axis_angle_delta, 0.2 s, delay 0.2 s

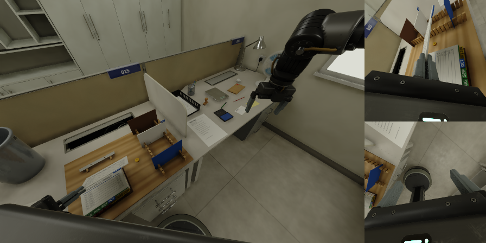R 569 -285 428, 0 0 -100, 0 -100 0, 110. L 219 447 211, 88 -33 -35, -47 -46 -76, 4. Base. Camera 130 10 776, 69 8 -72, 12 -99 0

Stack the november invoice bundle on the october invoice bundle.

right position: 0.0 0.0 0.0
left position: -3.1 1.5 -3.8; rotation: 0.70 -0.71 0.02 17.6; gripper: 0.0
base: 0.0 0.0 0.0
